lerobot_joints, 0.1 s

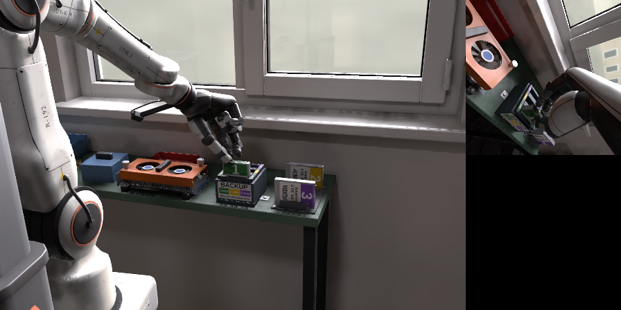R joints 10 -11 132 -65 27 27, 549 -180 130, 0 -49 -87, 99 -10 5, 18, tips 22 47 176, 34 86 178, 9 86 178, -14 61 80, -31 59 73. Torso joints 359. Base. Camera -539 -453 546, 91 22 -35, 22 -97 -4
{"j1.pos": 10.0, "j2.pos": -11.1, "j3.pos": 132.1, "j4.pos": -64.6, "j5.pos": 27.3, "j6.pos": 26.7, "grip.pos": 13, "thumb_x.pos": 21.6, "thumb_y.pos": 47.0, "thumb_z.pos": 176.0, "index_x.pos": 33.8, "index_y.pos": 86.5, "index_z.pos": 177.5, "middle_x.pos": 8.8, "middle_y.pos": 86.4, "middle_z.pos": 177.7, "ring_x.pos": -14.0, "ring_y.pos": 60.5, "ring_z.pos": 80.2, "little_x.pos": -31.1, "little_y.pos": 58.8, "little_z.pos": 73.0, "t1.pos": 358.6, "forward.pos": 0.0, "left.pos": 0.0, "turn_left.pos": 0.0}

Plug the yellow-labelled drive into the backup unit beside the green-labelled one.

{"j1.pos": 14.4, "j2.pos": -11.9, "j3.pos": 129.1, "j4.pos": -43.9, "j5.pos": 25.3, "j6.pos": 7.8, "grip.pos": 18, "thumb_x.pos": 21.7, "thumb_y.pos": 43.1, "thumb_z.pos": 176.6, "index_x.pos": 33.8, "index_y.pos": 88.5, "index_z.pos": 177.5, "middle_x.pos": 8.8, "middle_y.pos": 89.4, "middle_z.pos": 178.3, "ring_x.pos": -14.0, "ring_y.pos": 57.5, "ring_z.pos": 90.2, "little_x.pos": -30.2, "little_y.pos": 55.8, "little_z.pos": 81.0, "t1.pos": 358.5, "forward.pos": 0.0, "left.pos": 0.0, "turn_left.pos": 0.0}
